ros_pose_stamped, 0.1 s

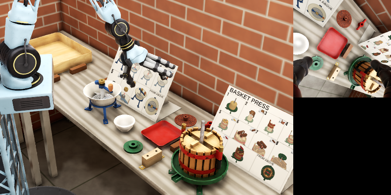R 577 22 308, 44 -4 -90, 80 -43 41, 129, tips 0 -78 176, 30 125 157, 0 75 179, -30 125 157. Base. Camera 278 -1556 1218, 16 83 -53, 98 -18 0
pose: {position: {x: 0.5766, y: 0.0225, z: 0.3084}, orientation: {x: 0.827, y: 0.514, z: 0.178, w: 0.138}}
gripper: {position: 0.1293}
thumb: {thumb_x: 0.0000, thumb_y: -0.0776, thumb_z: 0.1757}
index: {index_x: 0.0303, index_y: 0.1249, index_z: 0.1567}
middle: {middle_x: 0.0000, middle_y: 0.0749, middle_z: 0.1785}
ring: {ring_x: -0.0303, ring_y: 0.1247, ring_z: 0.1568}
base: {forward: 0.0000, left: 0.0000, turn_left: 0.000}

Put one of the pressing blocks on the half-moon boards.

pose: {position: {x: 0.5711, y: 0.0410, z: 0.3094}, orientation: {x: 0.818, y: 0.525, z: 0.183, w: 0.144}}
gripper: {position: 0.1306}
thumb: {thumb_x: 0.0000, thumb_y: -0.0781, thumb_z: 0.1756}
index: {index_x: 0.0303, index_y: 0.1248, index_z: 0.1567}
middle: {middle_x: 0.0000, middle_y: 0.0754, middle_z: 0.1784}
ring: {ring_x: -0.0303, ring_y: 0.1246, ring_z: 0.1569}
